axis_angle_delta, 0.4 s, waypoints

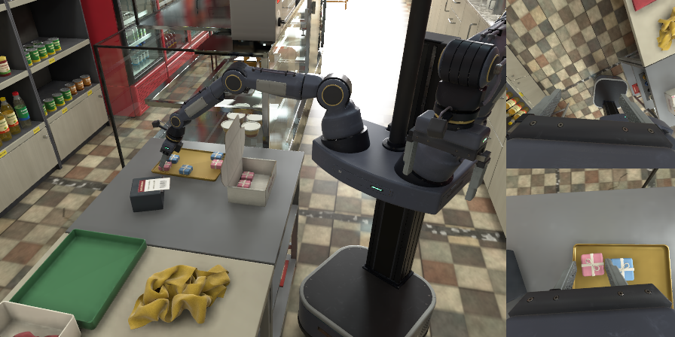R 394 -798 746, 25 -36 -90, -82 -57 0, 54. L 463 322 1209, 0 0 -100, 0 -100 0, 110. Base. Camera 1152 550 1661, -57 -61 -54, -72 70 -3

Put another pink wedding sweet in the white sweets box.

right position: 0.0 0.0 -1.6; rotation: -0.90 -0.41 0.16 0.2
left position: 0.0 0.0 0.0; rotation: -0.65 -0.76 0.06 0.1
base: 0.0 0.0 0.0
